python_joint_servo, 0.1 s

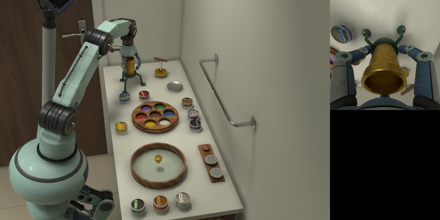R joints -61 48 56 -9 71 8, 305 566 123, 0 0 -100, 57 82 0, 68, tips 0 -42 147, 37 21 146, -36 21 147. Torso joints 201. Base. Camera 152 -1235 1247, 15 77 -62, 98 -18 2
arm.servo_j([-1.060, 0.846, 0.981, -0.165, 1.232, 0.141])
arm.gripper.move(0.068)
arm.move_thumb(0.000, -0.042, 0.147)
arm.move_index(0.037, 0.021, 0.146)
arm.move_middle(-0.036, 0.021, 0.147)
torso.move(0.201)
base.move(0.000, 0.000, 0.000)

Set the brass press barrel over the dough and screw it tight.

arm.servo_j([-1.060, 0.846, 0.980, -0.166, 1.233, -0.329])
arm.move_thumb(0.000, -0.041, 0.146)
